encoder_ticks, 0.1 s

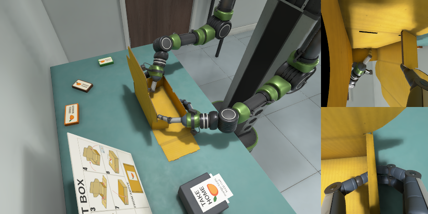R joints -6 -3 100 39 -64 77, 563 -117 17, 57 -3 -82, -2 -100 2, 5, tips 0 -12 129, 12 10 131, -12 10 130. L joints 8 -13 97 81 -36 164, 510 89 64, 34 -87 -34, 94 31 14, 118, tips 0 69 145, 12 -66 147, -12 -66 147. Torso joints 614. Base. Camera 771 521 714, -27 -56 -78, -91 41 2
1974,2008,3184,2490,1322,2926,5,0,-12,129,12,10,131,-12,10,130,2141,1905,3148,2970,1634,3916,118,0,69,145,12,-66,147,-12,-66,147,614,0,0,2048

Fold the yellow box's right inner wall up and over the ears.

1957,2004,3157,2466,1374,2919,0,0,-8,127,12,6,129,-12,7,129,2141,1914,3128,2945,1626,3959,102,0,66,146,12,-63,147,-12,-64,147,613,0,0,2048
